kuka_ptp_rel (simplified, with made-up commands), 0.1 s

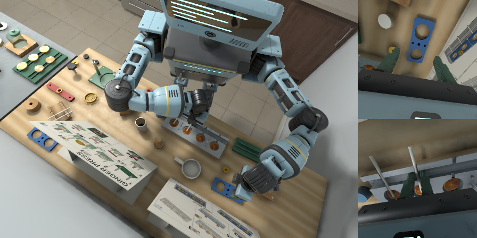R joints 123 12 -96 121 -90 84 -51, 332 7 34, 0 0 -100, 34 94 0, 15. L joints 125 34 -89 77 93 -95 -61, 606 223 105, 0 0 -100, 97 -25 0, 76. Torso joints 369. Base. Camera 752 -49 888, -45 -1 -89, -19 98 8

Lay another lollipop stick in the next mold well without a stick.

R: PTP_REL {A1 1.08, A2 0.32, A3 0.89, A4 0.14, A5 1.48, A6 0.43, A7 0.00}
